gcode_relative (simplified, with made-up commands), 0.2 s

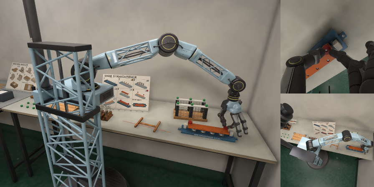R 401 -819 82, 0 -1 -100, -62 -79 0, 9, tips 0 -18 174, 30 106 171, 0 15 176, -30 106 171. Base. Camera -694 -687 653, 85 38 -36, 41 -91 2

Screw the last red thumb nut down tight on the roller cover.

G91 G1 X0.0 Y0.0 Z0.0 A0.0 B-0.1 C-16.6 S0.0
M100 (thumb) 0.0 1.5 -1.2
M100 (index) 0.0 -2.9 1.8
M100 (middle) 0.0 -2.2 -1.2
M100 (ring) 0.0 -3.1 2.4
